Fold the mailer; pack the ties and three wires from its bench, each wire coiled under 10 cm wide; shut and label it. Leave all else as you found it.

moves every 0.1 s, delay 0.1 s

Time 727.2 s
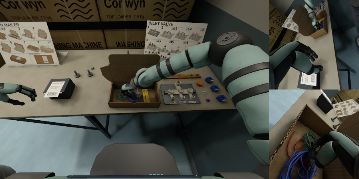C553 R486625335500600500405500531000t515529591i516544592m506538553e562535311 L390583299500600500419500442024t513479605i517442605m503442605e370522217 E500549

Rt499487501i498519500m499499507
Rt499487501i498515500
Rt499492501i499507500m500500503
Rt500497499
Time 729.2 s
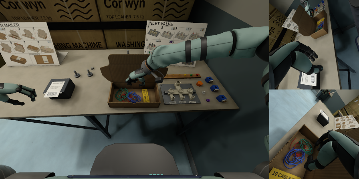C553 R499597330500600500401500511021t514516590i513563592m505536563e585526304 L390583299500600500419500442024t513479605i517442605m503442605e369522217 E500549

hold
R503498498 L505498500500501500500
R512498497 L520501508500506500500
R521497497e516498492 L536504516500511500500
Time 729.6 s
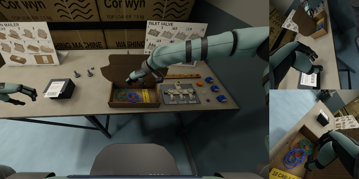C553 R500597330500600500401500511021t514516590i513563592m505536563e586526304 L392583300500600500418501443024t513479605i517442605m503442605e370522218 E500549

R526497497 L544506520500514500500
R526497496 L545506521500514500500
R525497495 L545506520501514500500
R523497496 L545506519501514500500
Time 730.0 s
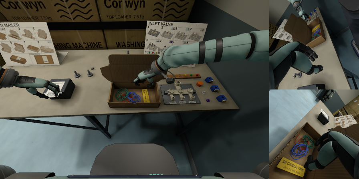C553 R510596329500600500401500511021t514516590i513563592m505536563e594526299 L410587309500600500408500462024t513479605i517442605m503442605e367522233 E500549

R515498497 L544506519501514500500
L544506519501514500500
L544506518500514499500e513503550
L545507516500514499500
